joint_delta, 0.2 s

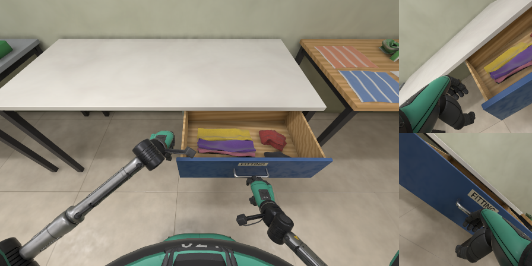R joints -26 30 -22 103 -44 -26 73, 332 -211 667, 28 1 -96, 96 0 28, 45, tips 15 16 124, 21 78 125, 4 76 125, -12 78 122, -28 80 109. L joints 10 31 -40 116 -4 -70 50, 437 111 819, 10 0 -99, -99 0 -10, 44, tips 15 -18 124, 21 -76 125, 4 -77 125, -12 -77 122, -28 -79 110. Torso joints 311. Base. Head 0 49. Camera 103 0 1359, 61 0 -79, 0 -100 0

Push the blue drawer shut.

R528507487487523494493501t500499499i500500500m501503500l500500500 L501499500498501501500501t500500500i500499501m500500500r500500500l500500500 B500500500
